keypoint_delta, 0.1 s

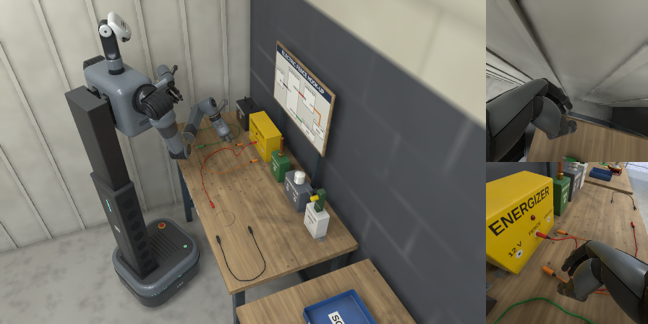R -81 1311 1642, 28 88 38, 36 27 -89, 23, tips 16 27 124, 25 66 124, 6 67 125, -13 40 67. L -385 1235 1893, 60 80 0, 72 -54 -43, 23, tips 17 -27 124, 25 -67 125, 6 -67 125, -13 -40 67. Base. Camera 2246, 0 68 74, 100 1 0

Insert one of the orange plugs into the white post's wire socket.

R503500501500502494496499502t500500500i500500500m500499499r500500500 L500500500503498498497503502t499501500i500500500m500500500r500500500 B500500500
